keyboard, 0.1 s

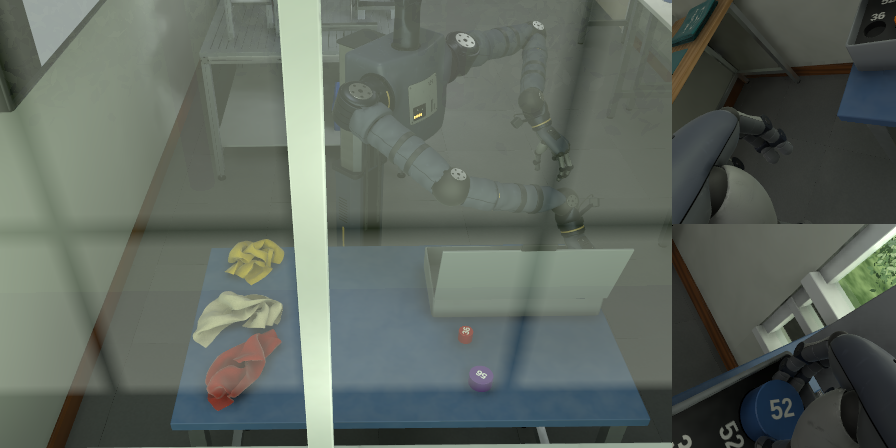R 625 1195 1320, -3 100 0, 53 1 -85, 45, tips 15 16 124, 24 76 125, 6 76 125, -10 43 56, -22 42 51. L 622 1110 1714, 0 100 0, -72 0 69, 60, tips 15 -9 124, 24 -84 125, 7 -85 125, -10 -40 66, -21 -39 60. Base. Camera 1272, -1 60 80, 100 2 0

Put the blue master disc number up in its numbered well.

R> f1 x15 L> x1
